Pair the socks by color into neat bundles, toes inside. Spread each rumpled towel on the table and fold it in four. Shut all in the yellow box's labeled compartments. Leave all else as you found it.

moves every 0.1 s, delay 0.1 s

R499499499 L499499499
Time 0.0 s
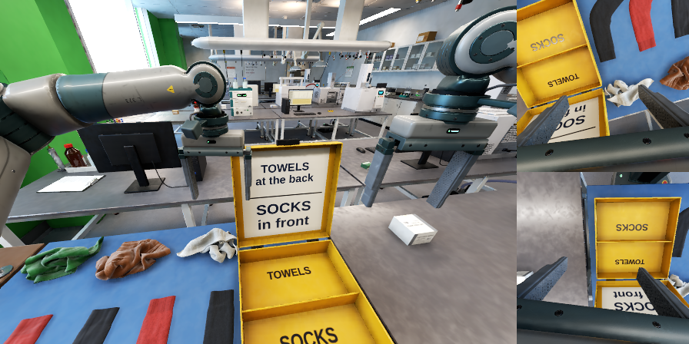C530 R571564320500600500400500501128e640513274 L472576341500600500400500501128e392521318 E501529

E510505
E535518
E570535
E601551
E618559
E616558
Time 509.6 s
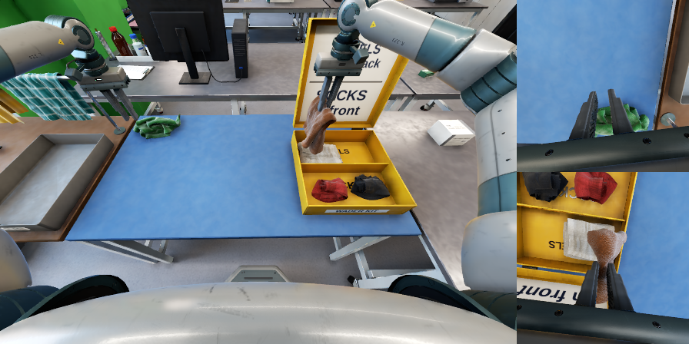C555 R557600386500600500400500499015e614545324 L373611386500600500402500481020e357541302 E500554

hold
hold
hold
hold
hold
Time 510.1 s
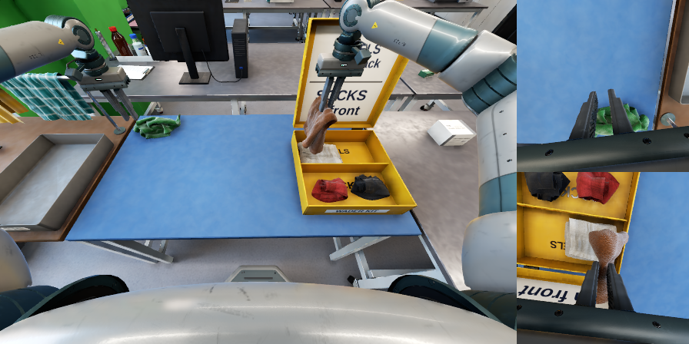C555 R557600386501600500400501499015e614545324 L373611386500600500402500481020e357541302 E500554

hold
hold
hold
hold
hold
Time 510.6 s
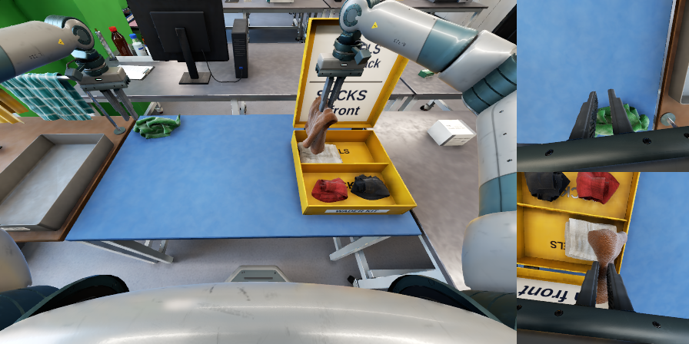C555 R557600386501600500400501499015e614545324 L373611386500600500402500481020e357541302 E500554

hold
hold
hold
hold
hold
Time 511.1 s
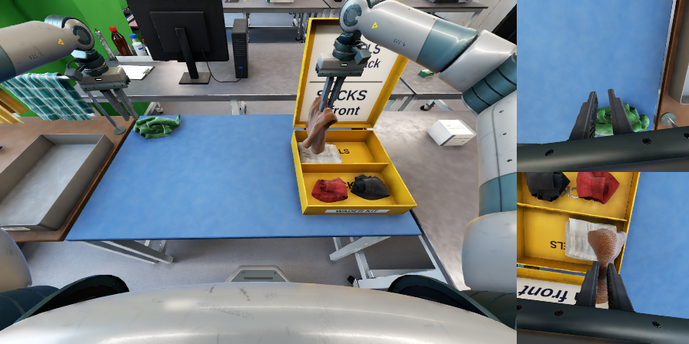C555 R557600386501600500400501499015e614545324 L373611386500600500402500481020e357541302 E500554

hold
hold
hold
hold
hold
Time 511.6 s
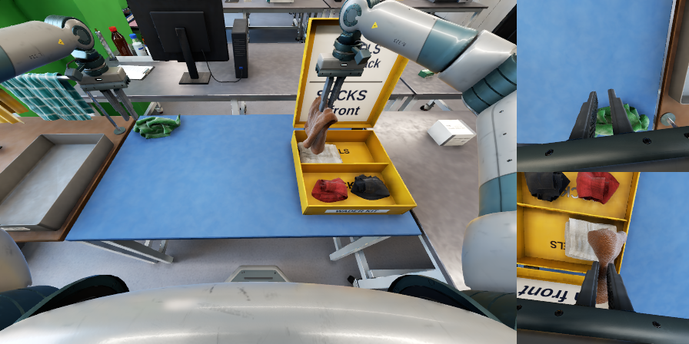C555 R557600386501600500400501499015e614545324 L373611386500600500402500481020e357541302 E500554

hold
hold
hold
hold
hold
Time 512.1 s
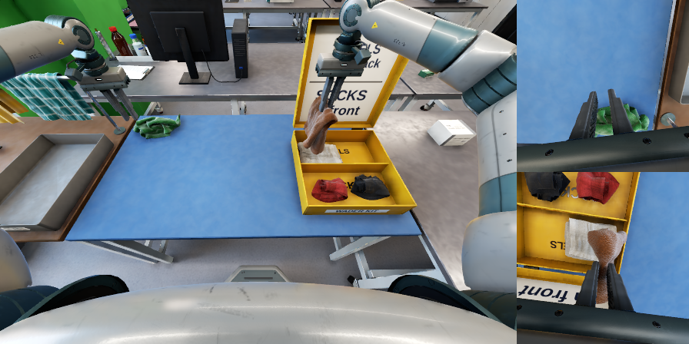C555 R557600386501600500400501499015e614545324 L373611386500600500402500481020e357541302 E500554

hold
hold
R503505499
R505511500
R507516501
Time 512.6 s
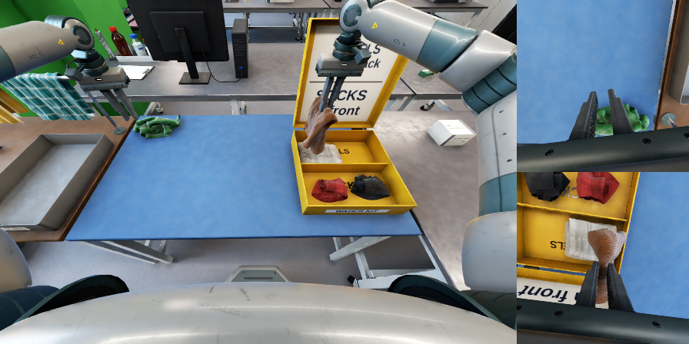C555 R557601386501600500400501499015e615546323 L373611386500600500402500481020e357541302 E500554

R508517501
R510518500
R511518500
R513517500
R514516500
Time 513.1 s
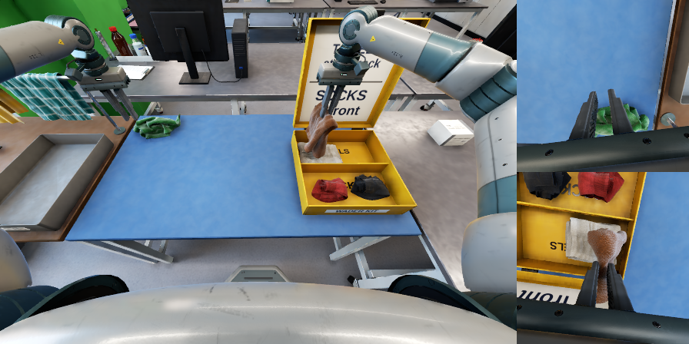C555 R561609387501600500400501499015e617550322 L373611386500600500402500481020e357541302 E500554

R516516499
R519516499
R523516498
R525516499
R528516499
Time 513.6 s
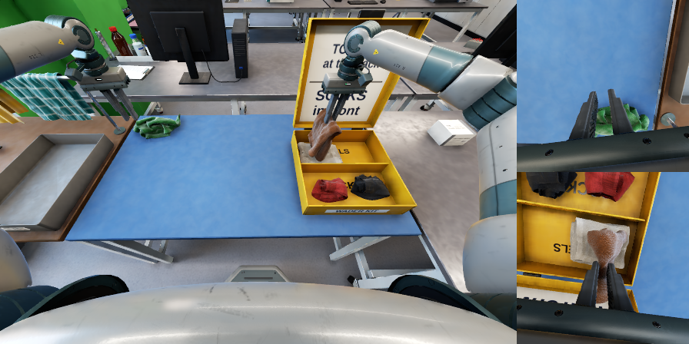C555 R568616387501600500400501499015e621554319 L373611386500600500402500481020e357541302 E500554

R529516499
R530516499e512505490
R531516498
R532516499
R533517499
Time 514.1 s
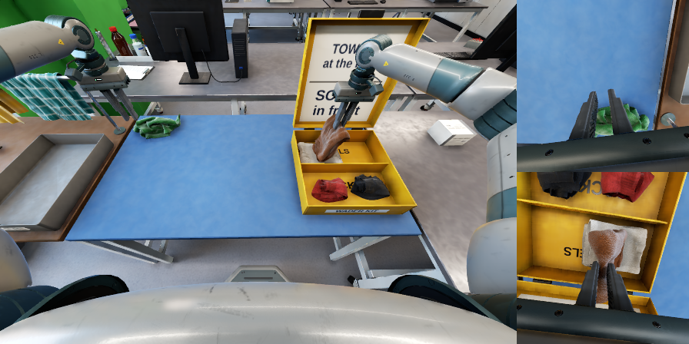C555 R580623387500600500400500499015e627556314 L373611386500600500402500481020e357541302 E500554

R533518499
R533518499
R532519499501500501500
R531520499
R530521499
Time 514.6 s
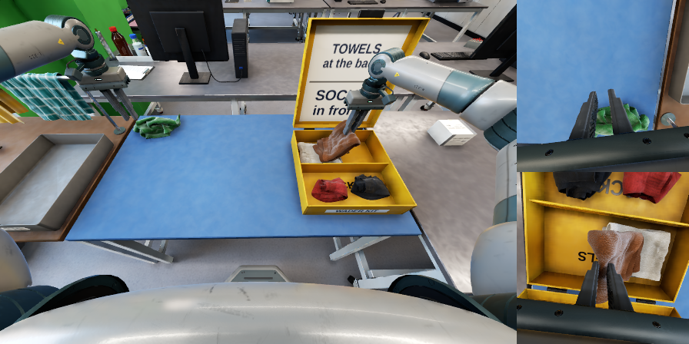C555 R594631387500600500400500499015e632560310 L373611386500600500402500481020e357541302 E500554

R528522499
R527522498500500500500
R525522499
R523521499500500501500
R522521499
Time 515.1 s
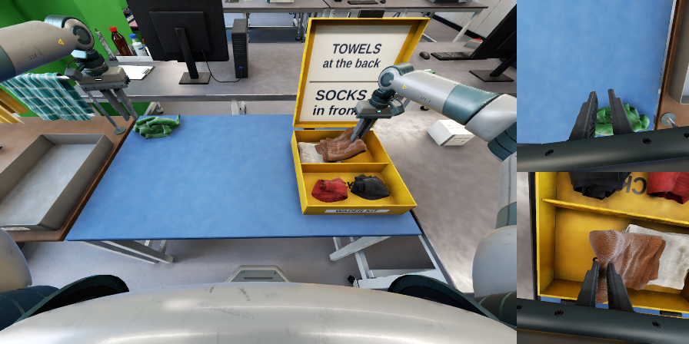C555 R605641387499600500400499499015e635565307 L373611386500600500402500481020e357541302 E500554

R521520499500500502500
R519520498
R518518499501500502500
R516518499
R515517499501500501500
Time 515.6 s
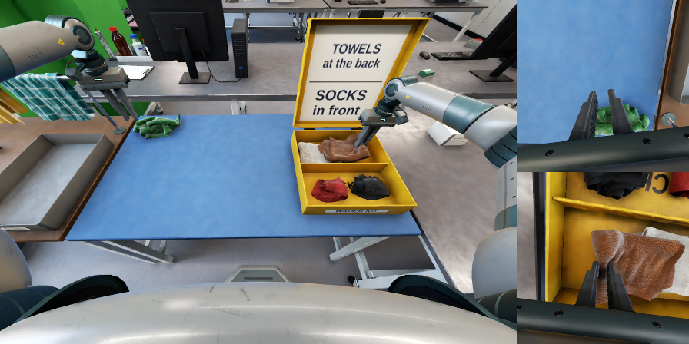C555 R613649387496600500400496499015e636569305 L373611386500600500402500481020e357541302 E500554

R513516499500500501500
R512515499500500502500
R511515499
R511514499
R510514498500500501500
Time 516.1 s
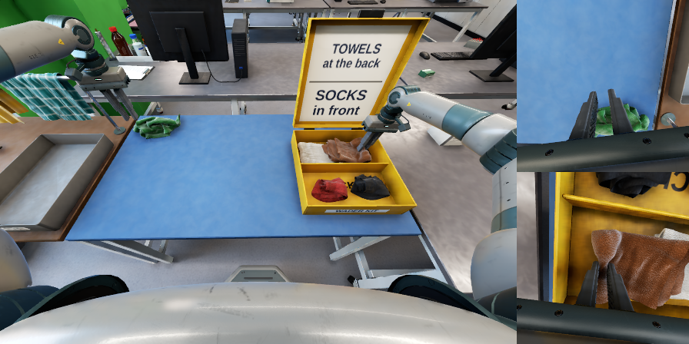C555 R619656387494600500400494499015e636572304 L373611386500600500402500481020e357541302 E500554

R507509498
hold
hold
R500500499
hold
hold
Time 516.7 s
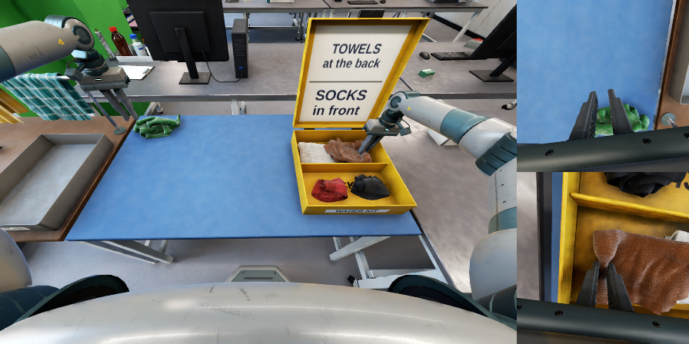C555 R621660387493600500400493499015e635573304 L373611386500600500402500481020e357541302 E500554

hold
R500501499
R500504499
R500506499
R500506499
R500505498
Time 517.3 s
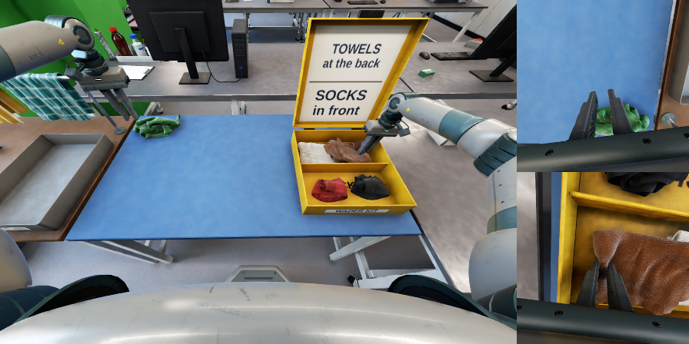C555 R621661388493600500400493499015e635574305 L373611386500600500402500481020e357541302 E500554

hold
hold
hold
R499503499500501500533
hold
R498503498
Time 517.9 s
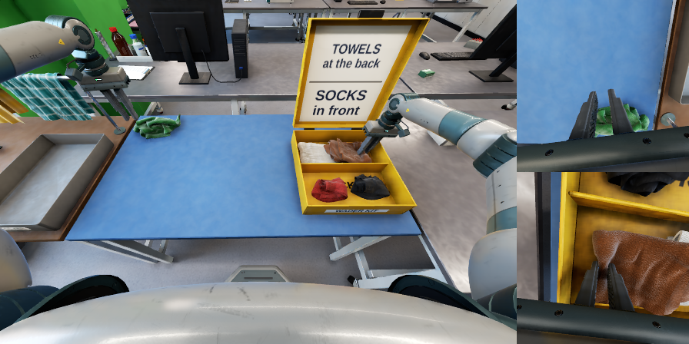C555 R621662388493600500400493499044e635574305 L373611386500600500402500481020e357541302 E500554

R497503498
R496503498
R495504498
R495504498
R495504498
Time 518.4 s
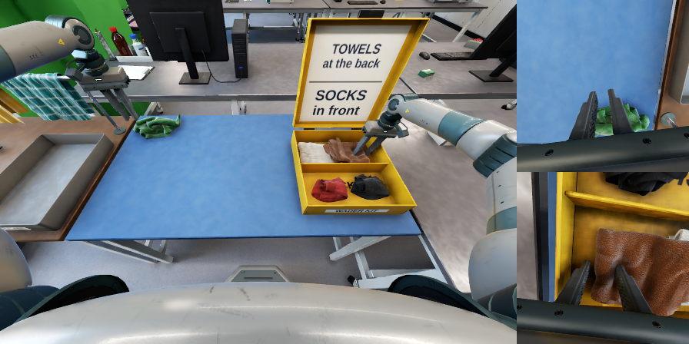C555 R620662388493600500400493500048e635574305 L373611386500600500402500481020e357541302 E500554

R496504498
hold
R497504498
hold
R498504498
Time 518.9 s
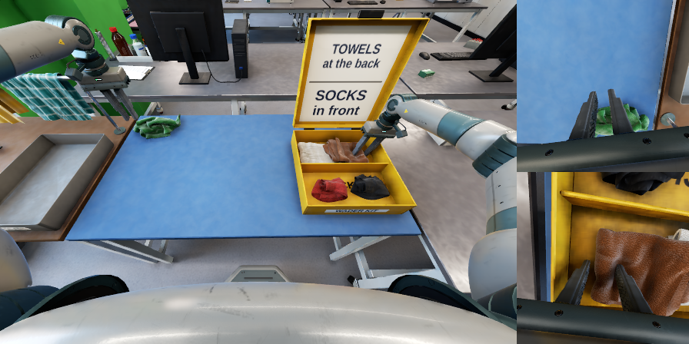C555 R619662388492600501400492500047e635575305 L373611386500600500402500481020e357541302 E500554

hold
hold
R499494498
R498483498499499499500
R497472498
R496464498
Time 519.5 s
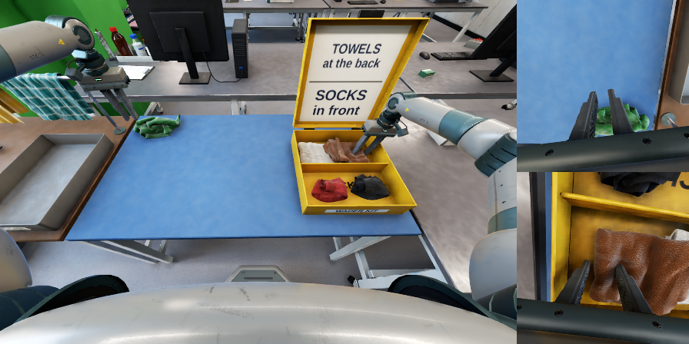C555 R618658387493600500400493499048e635573304 L373611386500600500402500481020e357541302 E500554

R495457498500501499500
R492452497500504499500
R487448495499507498500e502474502
R482446492499510498500
R476448489499513498500
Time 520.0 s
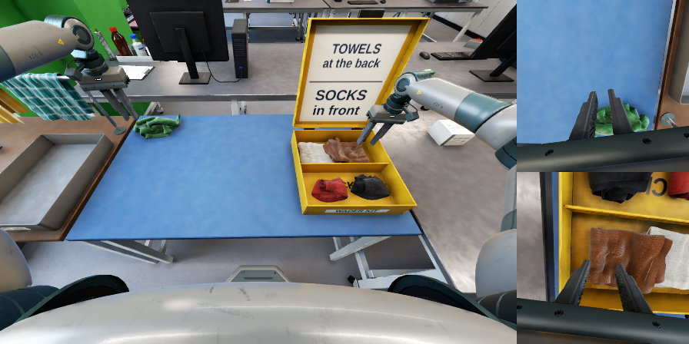C555 R615639386495600500400495506048e638563303 L373611386500600500402500481020e357541302 E500554

R472452487499514498500
R469459486499515498500
R468466486499516498500
R468474487499516498500
R468480487499515498500
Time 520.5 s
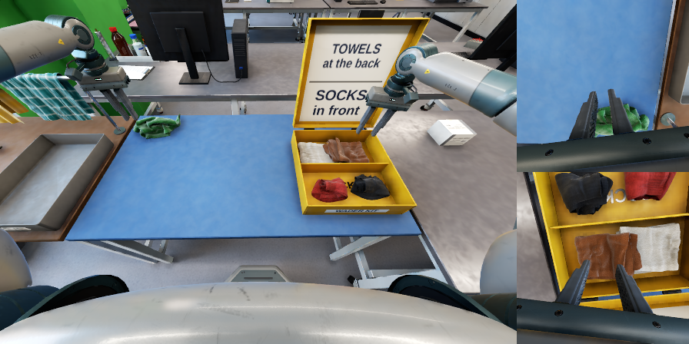C555 R602622381499600500404499528048e639556303 L373611386500600500402500481020e357541302 E500554

R470484488499513499500
R473488488499511499500
R482492491
R490496495
R497498498500501500500
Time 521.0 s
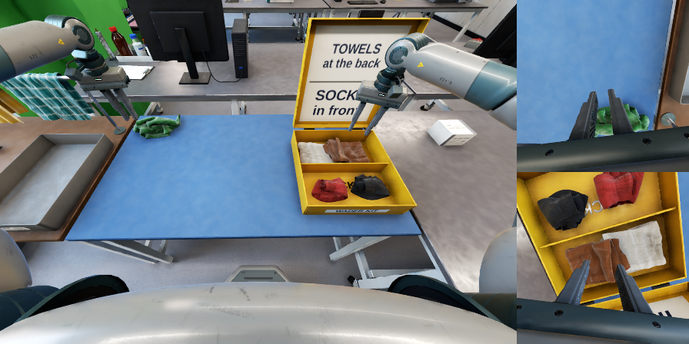C555 R593618377501600499409501541048e637554305 L373611386500600500402500481020e357541302 E500554

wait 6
R500500499
hold
hold
hold
R502500500500503500518
R503501501500507500500
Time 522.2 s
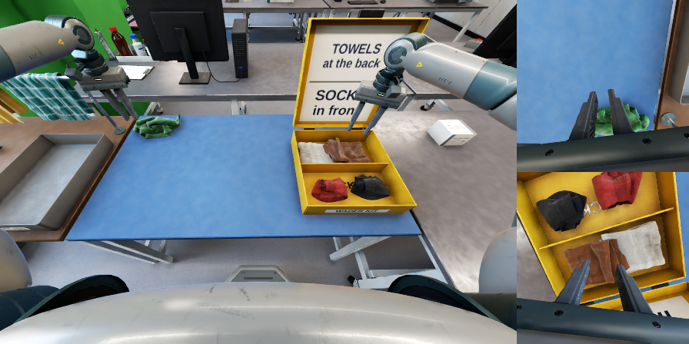C555 R592618377500600499409501541053e637554305 L373611386500600500402500481020e357541302 E500554

R505502502501510499500
R505503503501512499500
R506504503501513499500
R507506503501514499500
R507509504501515499500
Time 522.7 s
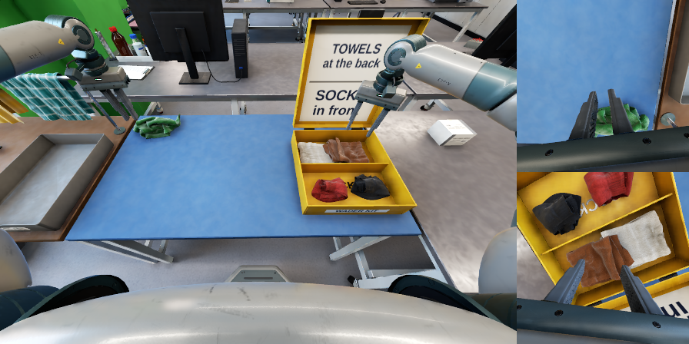C555 R595619379502600500417501556066e637555305 L373611386500600500402500481020e357541302 E500554

R507511504501516499500
R507514505501517498500
R508516505501519498500
R508518506501520498500
R508520506501521498500
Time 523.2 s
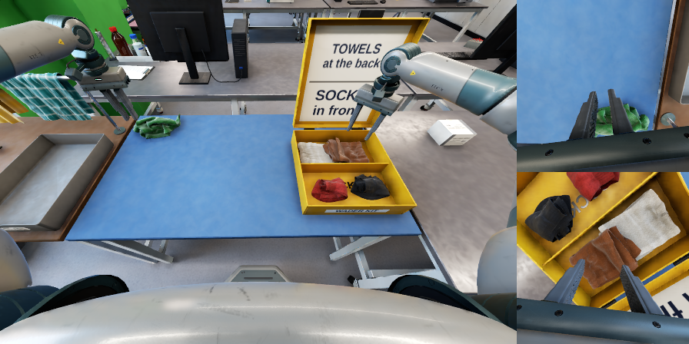C555 R598626381504600500435502576066e636558306 L373611386500600500402500481020e357541302 E500554

R508522506501520498500
R508523506501521498500
R508523505502520499500
R508524505502520498500
R507524505502519498500
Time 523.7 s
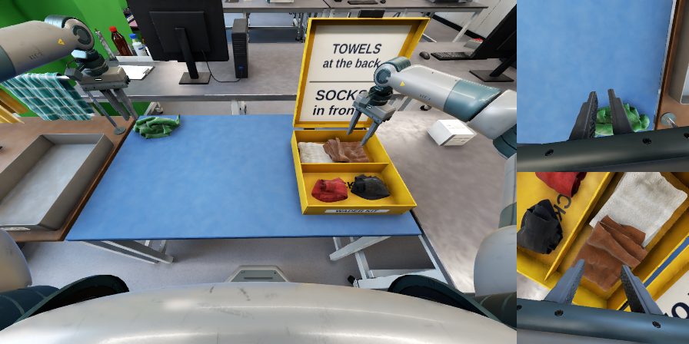C555 R601636384506600500460503592066e635562307 L373611386500600500402500481020e357541302 E500554

R506525505502518497500e491510508
R505526504502516497500e491510508
R505526504502515496500e491510507
R505525503502513497500
R504524503502512497500
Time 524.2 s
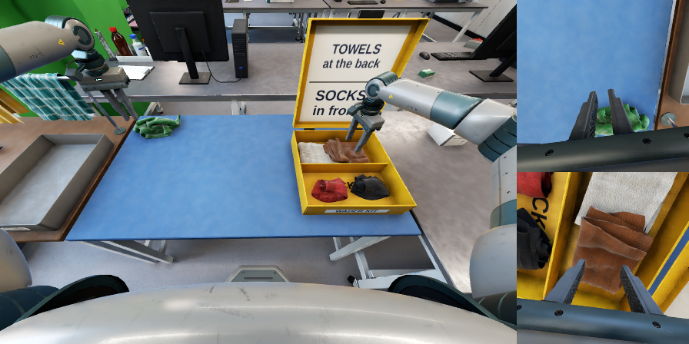C555 R603647386511599500483502598066e632566309 L373611386500600500402500481020e357541302 E500554

R504523503501511497500
R503521502501510498500
R502515501501507498500
hold
hold
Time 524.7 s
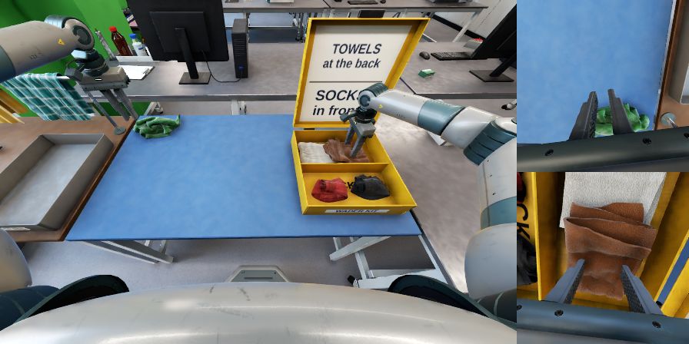C555 R604655387514599500496501600066e629570311 L373611386500600500402500481020e357541302 E500554

R500499499
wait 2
R495501499
R489503499
R484505500500500501500
R483505500
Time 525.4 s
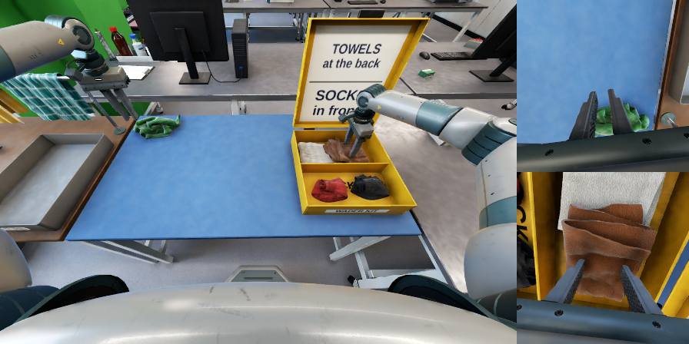C555 R602656387514599500495500600066e628571312 L373611386500600500402500481020e357541302 E500554

R482503500
R480502499
R477501498
R475501498
R473500499
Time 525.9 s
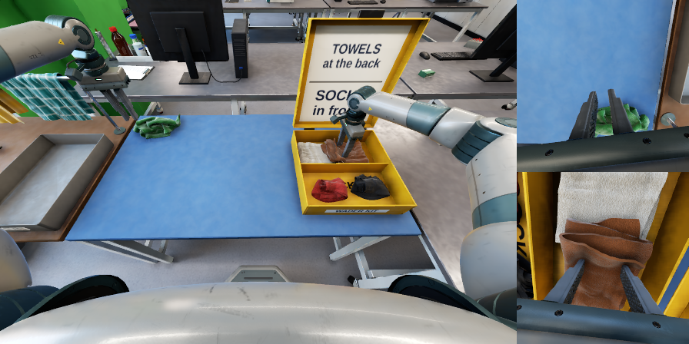C555 R594657388513599500496501600066e625572314 L373611386500600500402500481020e357541302 E500554

R471500499
R469499499
R469497499
R471492499
R475486498
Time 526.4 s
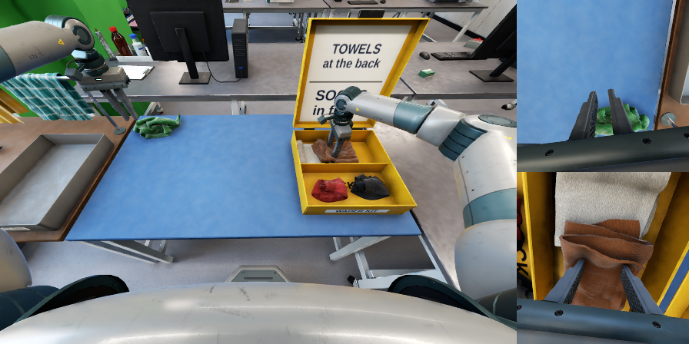C555 R582657387514599500496500600066e619573318 L373611386500600500402500481020e357541302 E500554

R480476497
R483469496
R486465496500498502500
R488466495500497503500
R490467494500496504500
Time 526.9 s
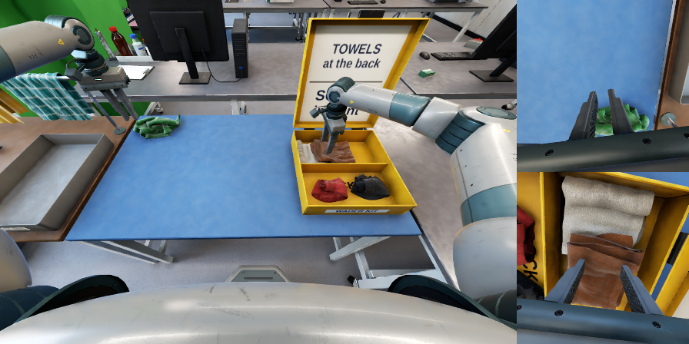C555 R574647386513599500495500600066e619568320 L373611386500600500402500481020e357541302 E500554

R490468494500496504500
R491470494499496504500
R492471494499496504500
R493472494499496504500
R493474493500496504500
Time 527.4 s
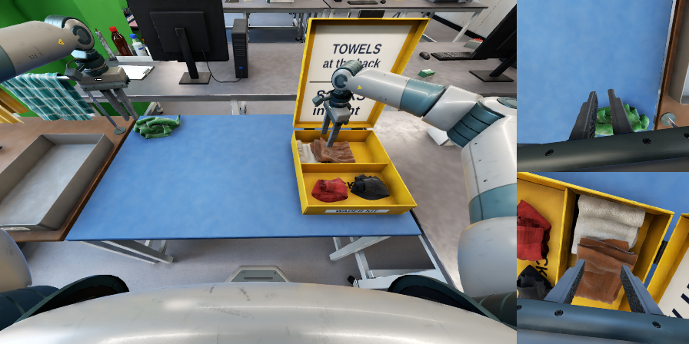C555 R569634384507600501489500599066e621563319 L373611386500600500402500481020e357541302 E500554

R495475493500497504500
R496477493500497503500e503487499
R497478494500497503500e502490499
R497480494499497503500e501489500
R498480494499498503500e501493499
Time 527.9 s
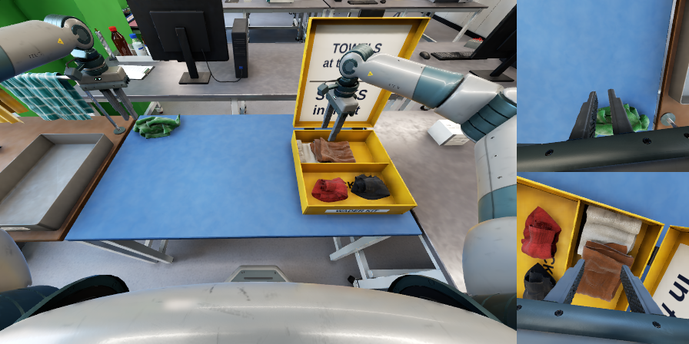C555 R567624382502600501484500599066e623558318 L373611386500600500402500481020e357541302 E500554

R499483494499498502500
R499487496
R500494496500499501500
hold
hold
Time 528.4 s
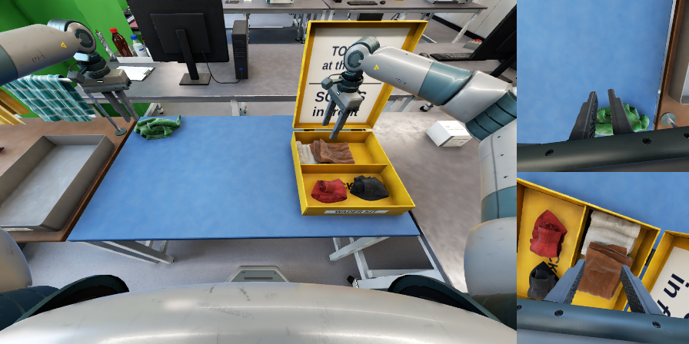C555 R567621381500600500482500598066e624558317 L373613386500600500402500481020e357542302 E500554

hold
R496508501500502500500
R491517504500504500500
R486527506500507500500
R484533508500508499500
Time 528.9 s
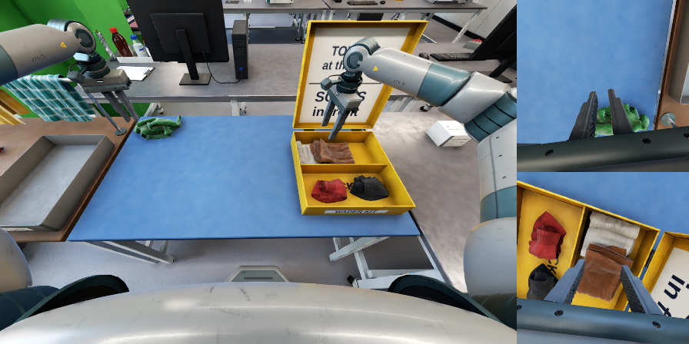C555 R565624381499600500484500599066e622560319 L373613386500600500402500481020e357542302 E500554

R484539508500509500500
R485545507500510499500
R489548505501509500500
R492549503501507500500
R495547502
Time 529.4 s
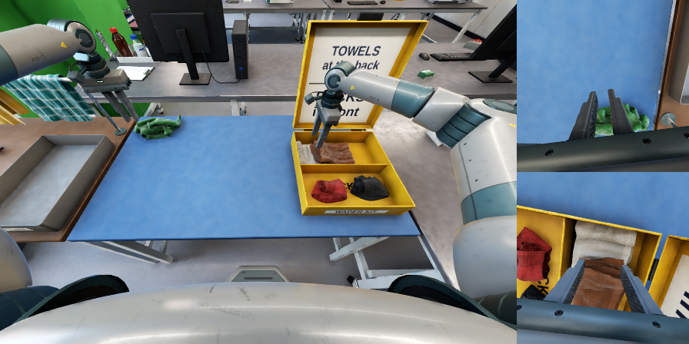C555 R559642385500600499497501600066e616570322 L373613386500600500402500481020e357542302 E500554

R497543501
R498538500
R500532499
R499520499
hold
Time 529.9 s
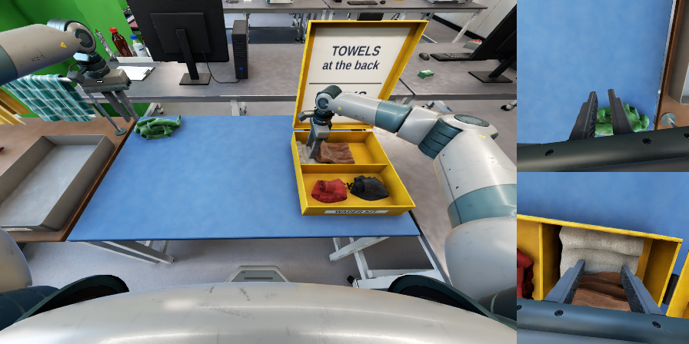C555 R557659385500600500499500600066e613578322 L373613386500600500402500481020e357542302 E500554

hold
hold
hold
hold
R501500499
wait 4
R501500499
hold
hold
R500500499
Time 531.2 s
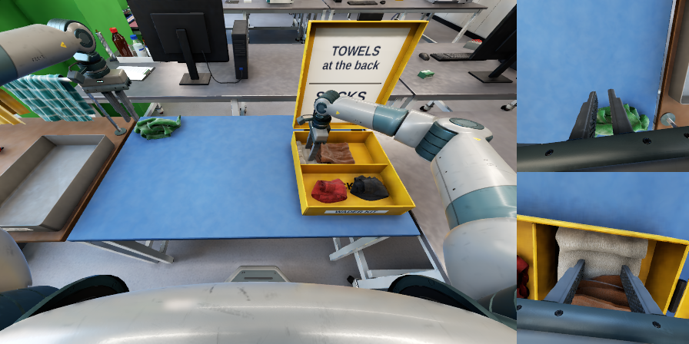C555 R557660385500600500499500600066e613578322 L373613386500600500402500481020e357542302 E500554

hold
R500500499
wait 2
R502500499
R504500499
R506500499
R508500499
R509500499
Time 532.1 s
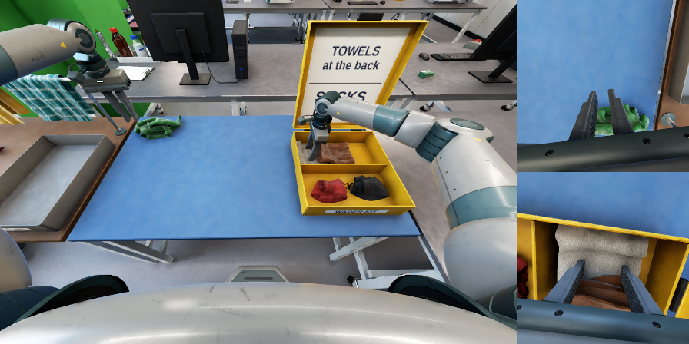C555 R559661385500600500499500600066e614578321 L373613386500600500402500481020e357542302 E500554

R511500499
R512500499
R513500499
R513501499
R513501499
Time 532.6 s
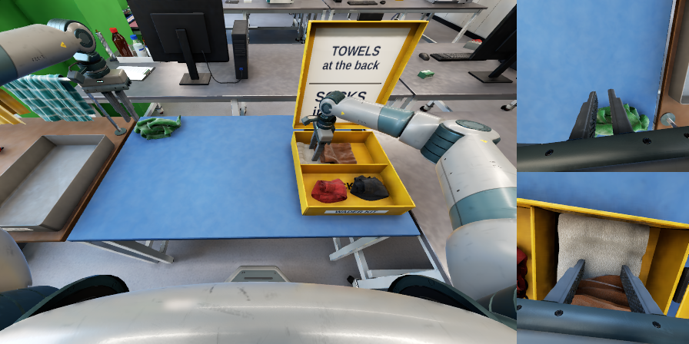C555 R563661385500600500499500600066e616578320 L373613386500600500402500481020e357542302 E500554

R513500499
R514500499
R514500499
R513500498
R511500498
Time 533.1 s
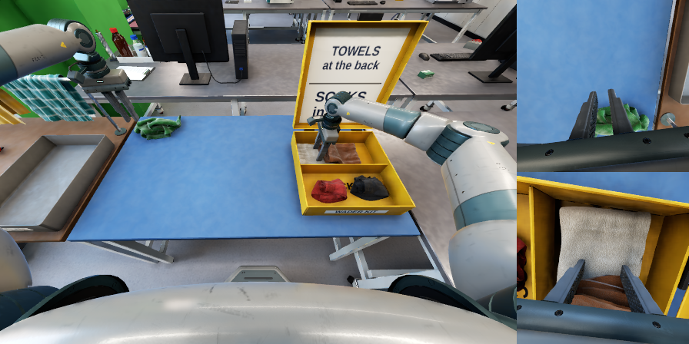C555 R568661386500600500499500600066e619578318 L373613386500600500402500481020e357542302 E500554

R510500499
R509500499
R509500499
R507500499
hold
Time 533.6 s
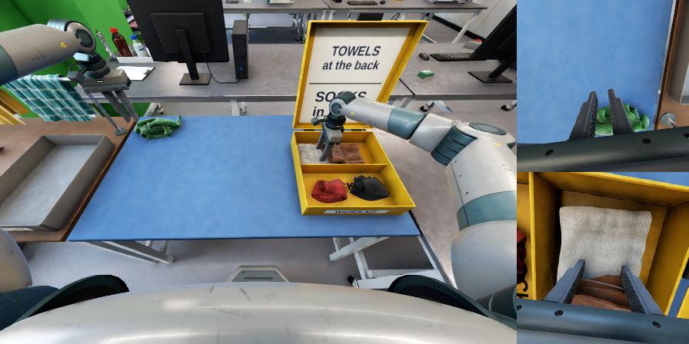C555 R572661385500600500499500600066e621578317 L373613386500600500402500481020e357542302 E500554

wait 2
R501500499
hold
R501498499
R501490499
R501480499
R500469499
